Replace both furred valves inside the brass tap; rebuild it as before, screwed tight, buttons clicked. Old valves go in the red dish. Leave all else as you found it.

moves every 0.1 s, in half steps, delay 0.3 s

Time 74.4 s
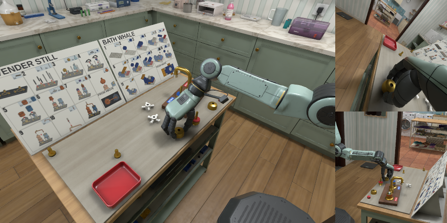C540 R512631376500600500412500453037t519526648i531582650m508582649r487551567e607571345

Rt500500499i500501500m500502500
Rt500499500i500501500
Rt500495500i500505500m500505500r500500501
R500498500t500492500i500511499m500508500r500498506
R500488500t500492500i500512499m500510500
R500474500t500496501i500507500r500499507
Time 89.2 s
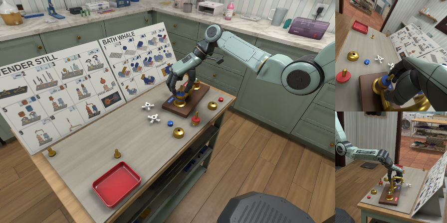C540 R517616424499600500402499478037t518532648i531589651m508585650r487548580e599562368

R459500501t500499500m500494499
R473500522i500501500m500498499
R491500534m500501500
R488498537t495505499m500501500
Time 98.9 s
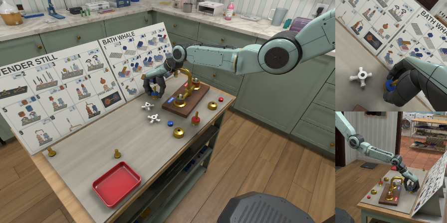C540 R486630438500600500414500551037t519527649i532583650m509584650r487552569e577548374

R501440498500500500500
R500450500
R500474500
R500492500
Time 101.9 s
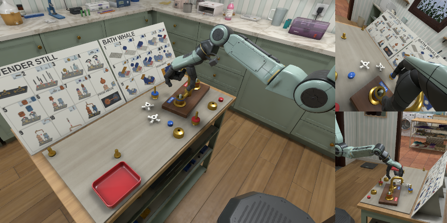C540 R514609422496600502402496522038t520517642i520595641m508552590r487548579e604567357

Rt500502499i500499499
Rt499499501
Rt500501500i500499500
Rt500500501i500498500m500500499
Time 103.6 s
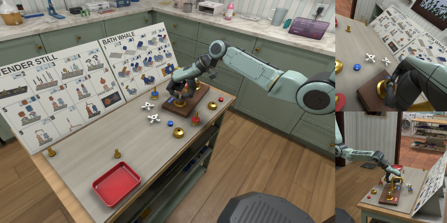C540 R515622421497600501402496521009t522535629i524573631m508552589r487548580e606568356

Rt500504500i501495500
Rt500501500i500497500
Rt500502498i500497498m500500499r500500499
Rt501505497i501495496m500500496r500500496
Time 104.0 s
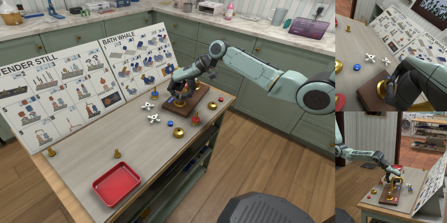C540 R515622421496600501402496521002t522539629i525567631m508552589r487548580e606568356

Rt501507496i501494495
Ri501494497m500500496r500500496
R500494500t500508497i501493497m500500496r500500497
R500482500m500500496r500500497
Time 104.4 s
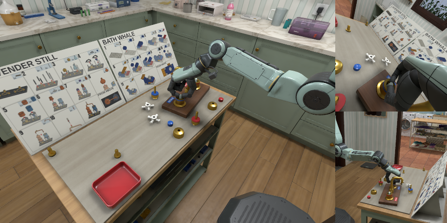C540 R515622421497600501402496521001t522539628i525566630m508552587r487548577e606568356

R500470500t501507498m500500496r500500497
R500464500m500500496r500501497
R500470500m500500496r500501497
R500484500500500500500
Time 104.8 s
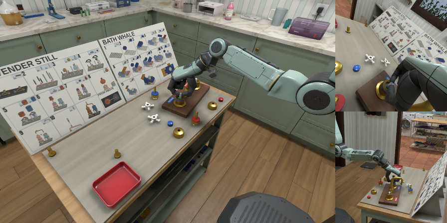C540 R515620421496600501402496520000t521540628i525566630m508552582r487548573e606568356

R500496500m500501498r500501498
hold
hold
R496482493m500501499r499502499
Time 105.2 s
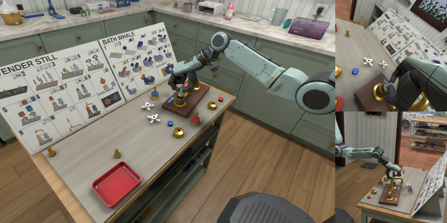C540 R515614421496600501402496521000t522540628i525566630m508553577r487550569e605568356

R491464482500496500500
R479464456500492500500
R467476428500490500500
R455490407500486500500
R449500394500482500500
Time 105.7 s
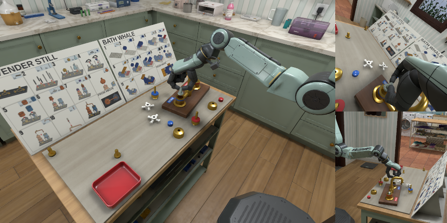C540 R514611419496600501402496519001t522540628i525566630m508554576r486552568e605568356

R448506390498482501500
R448508390498480501500
R448506390498478501500
R448506390498476501500
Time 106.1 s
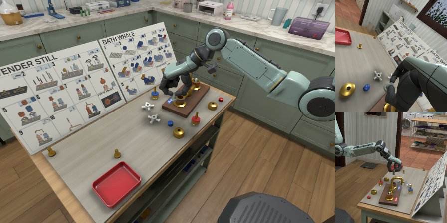C540 R505608400496600501400496509001t522540628i525566630m508554576r486552568e604569350

R446508390498476501500
R446508390498476501500
R447506392498476501500
R449506392499476502500
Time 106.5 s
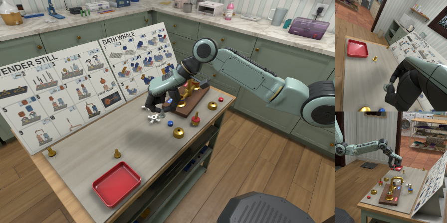C540 R493609376497600500400497493001t522540628i525566630m508554576r486552568e600569344

R447506392499476502500
R448508390498478501500
R446506390498480501500
R447512394499482502500
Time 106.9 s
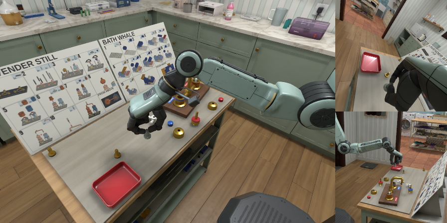C540 R481611351497600500403497475001t522540628i525566630m508554576r486552568e593567340

R455524407499484502500
R464538423499488502500
R476544453499492502500
R488542480
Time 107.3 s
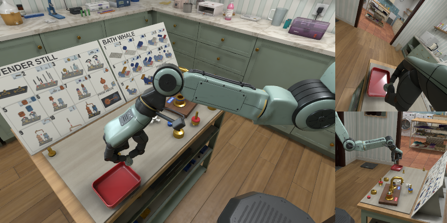C540 R470613327497600499408497460001t522540628i525566630m508554576r486552568e582563335

R496526495498498501500
hold
hold
R501500502
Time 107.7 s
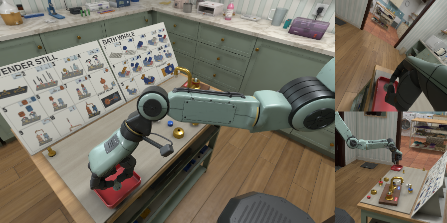C540 R464622315497600498411497454001t522540628i525566630m508554576r486552568e576560331

hold
hold
R498514501
R498530501
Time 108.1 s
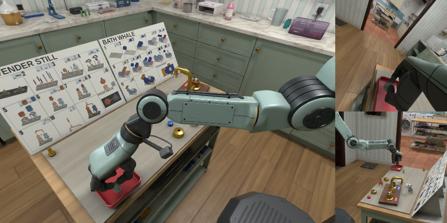C540 R464623315497600498412496453001t522540628i525566630m508554576r486552568e576559332

R500534500
R500528500
R500516500
R500504500501500502500t503507498
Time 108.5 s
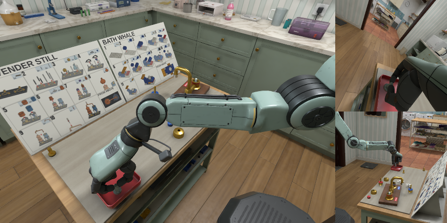C540 R464628315497600498412496453001t522540628i525566630m508554576r486552568e575559332

hold
hold
R500502500t501506498i501495498
R500504500t500502499i500498499
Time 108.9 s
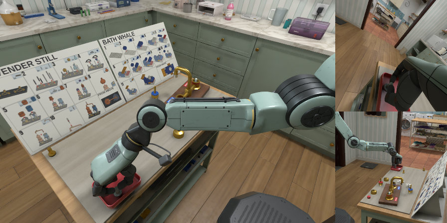C540 R464631315496600498412496453001t522540628i525566630m508554576r486552568e575559332

Rt499500500i500500499
Rt500499500i500501500
Rt500499500
Rt500499500i500501500
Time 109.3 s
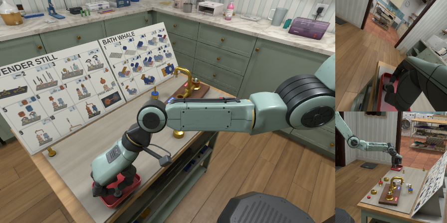C540 R464631315496600498412496453002t522539629i525566631m508554576r486552568e575559332

Rt501497499i500503499
Rt501493500i499509499m500499504r500498503
R500490500t500491502i498512500m500498508r501497507
R500478500t499490502i498512500m500498509r501497508
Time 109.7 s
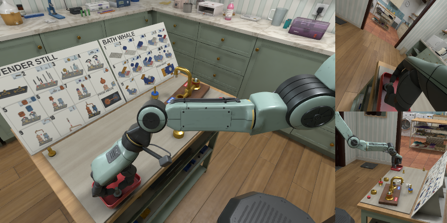C540 R464631315496600498412496453004t522538629i525568631m508554576r486552568e575559332

R501462502t500492501i499510500m500500507r500499507
R500452508500502500500t500496499m500500505r500500505
R492454531499508498500t500500498m500500504r500500503
R485464556499514498500t500502499
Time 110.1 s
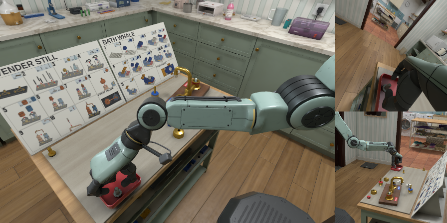C540 R464628315496600498412496453021t522527630i523582630m508552585r487549575e575559332

R478478583500520500500
R474490601500524500500
R475496603500522500500
R477500589502520499500
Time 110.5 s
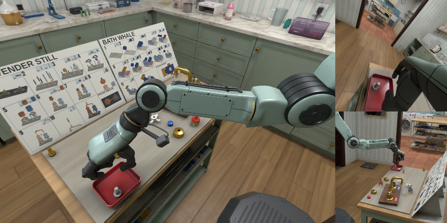C540 R462619324496600498408496460024t522526629i523586630m508552589r487549579e575559334

R483508565502514499500
R489508543502508501500
R495506520
hold
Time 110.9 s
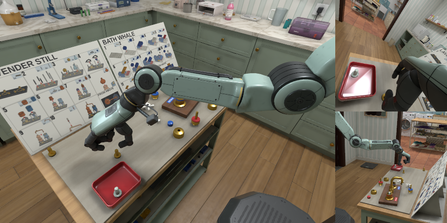C540 R456618345496600499403496476024t522526629i523586630m508552589r487548579e571556341

R500500500500500500500
hold
R502502501t500502500i500498500
R505520503t500505500i500495500
R508540506
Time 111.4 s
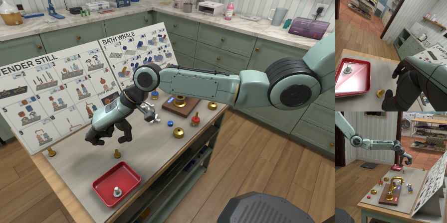C540 R455619349496600499403496478024t522526629i523586630m508552589r487548579e569554343

R505546505i501495500
R503544503t500502500i501495500
R502536501i501495500
R502526499t500502500i500495500
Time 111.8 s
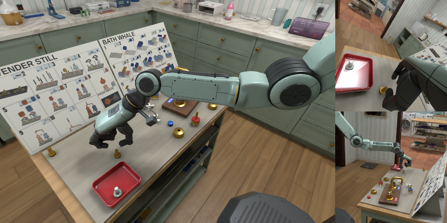C540 R456625350496600499403496478017t522531629i523581630m508552589r487548579e570554343

R502512499t500503500i500495500
R500502500t500504500i500495500
R500500500t500504500i501495500
Rt500504500i501495500
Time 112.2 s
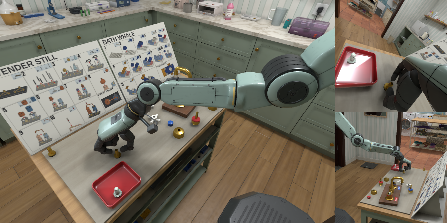C540 R457632350496600499403496478012t522533629i524575630m508552589r487548579e568553344

Rt500503500i501495500
Rt499503500i500495500
Rt500504500i500495500
Rt500501499i500499499
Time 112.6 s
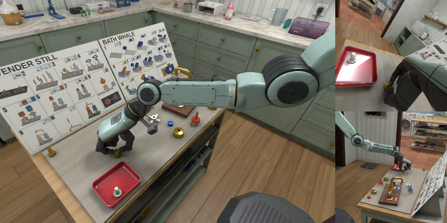C540 R457633350496600499403496478004t523538629i525569631m508552589r487548579e568553344

Rt501504497i501497497m500500497r500500498
Rt501506496i501494496m500500496r500500496
Rm500500496
R500496500t500507498i501493497m500500496r500500497
R500478500m500500496r500500497
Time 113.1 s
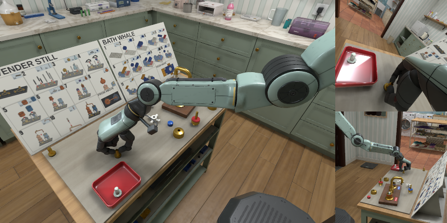C540 R457633350496600499403496478001t522539629i525567630m508552589r487549579e568553344

R502458501m500500496r500500497
R510438512500502500500t501507497m500500496r500501497
R520426526500504500500m500500496r500501497
R539434551500506500500
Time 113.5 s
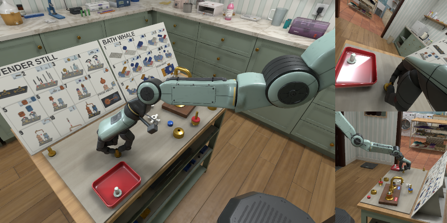C540 R457631350496600499403496478000t522540628i525566630m508552583r487549574e569553344

R560454574499508498500m500501497r500501497
R574478591499510498500
R580492600499510498500
R583500601499512498500i501493496m500501499r500501499
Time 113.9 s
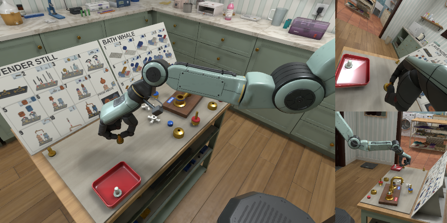C540 R461616356495600500402495480000t522540628i525566630m508552578r487550570e576558344

R583502603499512498500
R583502603499512498500
R583500603500512500500
R585502603499512498500
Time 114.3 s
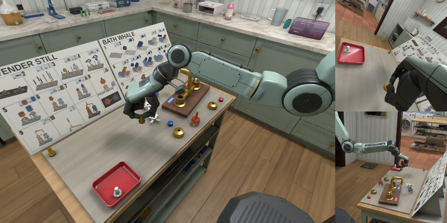C540 R479613377496600500401496489000t522540628i525566630m508554576r487551568e588564349

R583502603501510498500
R577502597501508498500
R571504588502508499500
R554506568
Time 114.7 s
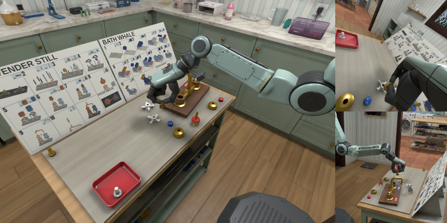C540 R497613399495600499400495498001t522540628i525566630m508554575r487551568e598567354

R535508544499502498500
R517506522499502498500
hold
hold
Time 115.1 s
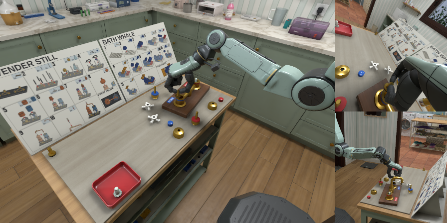C540 R512614418495600500400495503001t522540628i525566630m508554575r487551568e603567359

hold
R500508500
R501516502
R501522502
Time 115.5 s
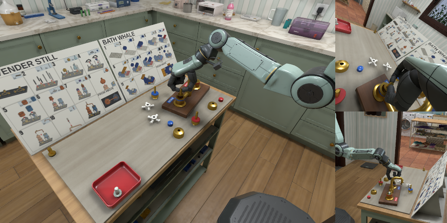C540 R514615421496600500400496504001t522540628i525566630m508554575r487551568e603566360

R500524500
R499524498
R500518500
R500510500
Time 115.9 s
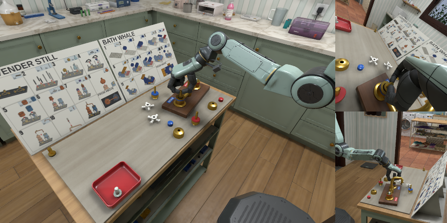C540 R515618421496600500400496504001t522540628i525566630m508554575r487551568e603566360

hold
R500500500
hold
Rt501505498i501494497
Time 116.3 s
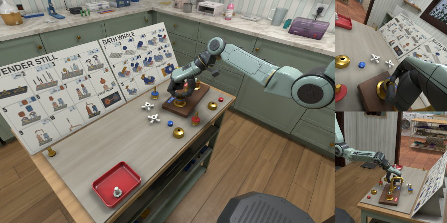C540 R515622421496600500400496504001t522540628i525566630m508554575r487551568e603566360

R500502500t500502499i500498499
Rt500499500i500501500
R500502500
Rt500499500i500501500
Rt500499500i500501500
Rt500497500i499503500
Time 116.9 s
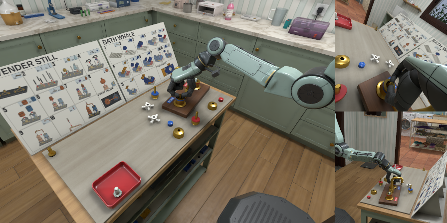C540 R514622421496600500400496504002t522539628i525567631m508554575r487551568e603566360

Rt500492501i498510500m500499504r500499503
R500500500t500488502i498515500m500498508r500498507
R500490500t501485501i498518499m500498509r500497508
R500476500t500485500i499511500m500500507r500499507
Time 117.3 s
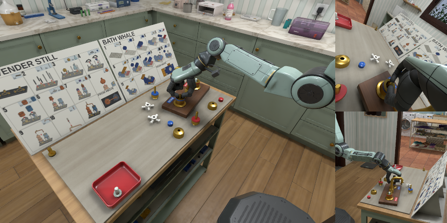C540 R514622421496600500400496504005t522537628i524569630m508554576r487551568e603566360

R500454500t500495499i500503500m500500506r500500505
R502432501t500503500r500500503
R508410512t500506500m500500502
R513398525t500505500
